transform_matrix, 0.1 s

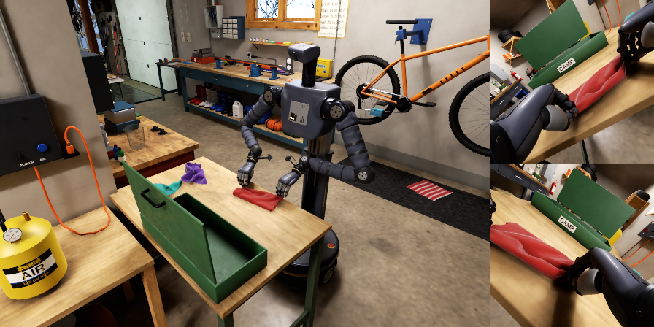R 412 -110 33, 33 20 -92, 89 26 37, 0, tips 15 49 121, 21 56 125, 4 55 124, -12 51 122, -28 53 109. L 344 79 37, 34 -11 -93, -94 0 -34, 0, tips 15 -50 120, 20 -56 125, 4 -52 124, -12 -50 121, -28 -52 109. Base. Camera 1371 953 926, -59 -66 -46, -74 68 -2
right matrix: -0.311 0.892 0.329 0.412 0.946 0.256 0.201 -0.110 0.095 0.374 -0.923 0.033; gripper: 0.000; thumb: 0.015 0.049 0.121; index: 0.021 0.056 0.125; middle: 0.004 0.055 0.124; ring: -0.012 0.051 0.122; little: -0.028 0.053 0.109
left matrix: -0.033 -0.940 0.340 0.344 -0.994 -0.004 -0.107 0.079 0.101 -0.342 -0.934 0.037; gripper: 0.000; thumb: 0.015 -0.050 0.120; index: 0.020 -0.056 0.125; middle: 0.004 -0.052 0.124; ring: -0.012 -0.050 0.121; little: -0.028 -0.052 0.109
base: 0.000 0.000 0.000

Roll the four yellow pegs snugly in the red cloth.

right matrix: -0.318 0.888 0.332 0.407 0.943 0.260 0.209 -0.111 0.099 0.380 -0.920 0.031; thumb: 0.017 0.058 0.117; index: 0.020 0.046 0.121; middle: 0.004 0.053 0.123; little: -0.028 0.054 0.109
left matrix: -0.037 -0.944 0.328 0.337 -0.994 0.001 -0.108 0.079 0.101 -0.330 -0.939 0.035; thumb: 0.018 -0.065 0.113; index: 0.020 -0.041 0.119; middle: 0.005 -0.048 0.122; ring: -0.012 -0.050 0.122
